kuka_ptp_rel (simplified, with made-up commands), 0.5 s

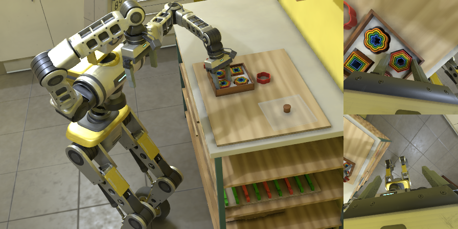R joints 161 28 -115 87 -31 107 -126, 315 -132 417, 0 0 -100, 0 -100 0, 110. L joints 106 103 -108 131 -97 76 10, 319 377 49, 24 -8 -97, -33 -94 -1, 57. Torso joints 336. Base. Camera 1130 -1105 1247, -47 63 -62, 85 52 -11

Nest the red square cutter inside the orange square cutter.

L: PTP_REL {A1 1.63, A2 0.86, A3 4.45, A4 0.37, A5 3.69, A6 4.88, A7 -0.31}
